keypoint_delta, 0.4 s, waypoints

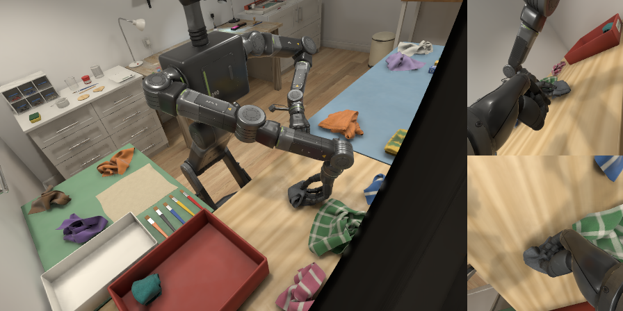R 133 779 680, -83 51 23, 49 86 -14, 5, tips 16 39 122, 21 59 124, 4 59 124, -12 56 122, -28 58 109. L 136 716 855, -5 83 -56, 7 56 83, 0, tips 21 -44 80, 17 -48 125, 6 -44 74, -10 -40 66, -22 -38 60. Base. Camera 1619, -11 64 76, 99 17 0

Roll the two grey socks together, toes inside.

R501499500506509499501500500t501507498i499495498m500498499r500500500l500500500 L500500501t500500500i499499500m500500500r500500500l500500500 B500500500
